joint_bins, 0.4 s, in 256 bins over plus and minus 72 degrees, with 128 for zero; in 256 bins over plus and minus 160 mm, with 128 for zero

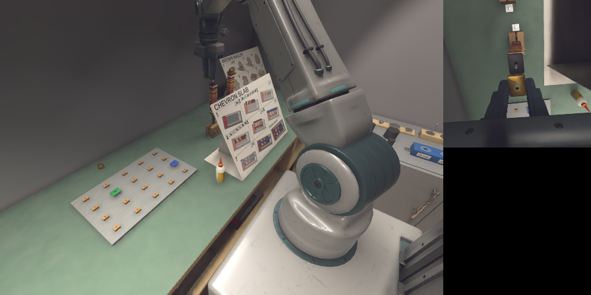R joints 22 42 -14 69 10 70 -126, 597 -314 291, 0 0 -100, -100 1 0, 22. Torso joints 587. Base. Camera 82 300 562, 46 -63 -62, -80 -60 1

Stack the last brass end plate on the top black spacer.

129 129 128 127 128 128 127 29 128 128 128 128
